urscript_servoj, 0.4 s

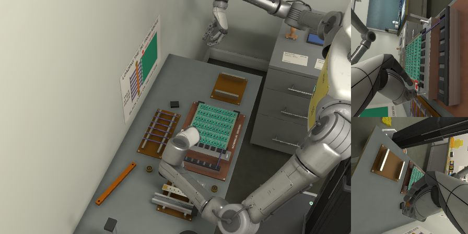R joints 21 55 -1 95 97 -100 -137, 582 -429 210, 55 35 -76, -75 60 -28, 13, tips 16 36 135, 25 65 135, 7 65 135, -11 44 71. L joints 28 33 -43 80 -80 57 50, 559 36 82, 47 -48 -74, 65 75 -8, 3, tips 16 -36 134, 17 -64 135, 7 -47 80, -11 -44 71. Torso joints 821. Base. Camera 318 1043 1465, 17 -62 -77, -96 -28 1
servoj([0.3615, 0.9571, -0.0185, 1.6610, 1.6968, -1.7427, -2.3837]) # right
rq_move(224) # right
set_thumb([0.016, 0.036, 0.135]) # right
set_index([0.025, 0.065, 0.135]) # right
set_middle([0.007, 0.065, 0.135]) # right
set_ring([-0.011, 0.044, 0.071]) # right
servoj([0.4967, 0.5787, -0.7419, 1.3923, -1.4012, 0.9964, 0.8728]) # left
rq_move(248) # left
set_thumb([0.016, -0.036, 0.134]) # left
set_index([0.017, -0.064, 0.135]) # left
set_middle([0.007, -0.047, 0.080]) # left
set_ring([-0.011, -0.044, 0.071]) # left
set_torso([0.821])
set_base([0.000, 0.000, 0.0000])

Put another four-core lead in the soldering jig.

rq_move(225) # right
set_thumb([0.016, 0.036, 0.134]) # right
set_middle([0.007, 0.065, 0.136]) # right
servoj([0.5354, 0.5385, -0.7535, 1.3691, -1.5722, 0.7595, 1.1823]) # left
set_thumb([0.017, -0.037, 0.134]) # left
set_base([0.000, 0.000, -0.0001])
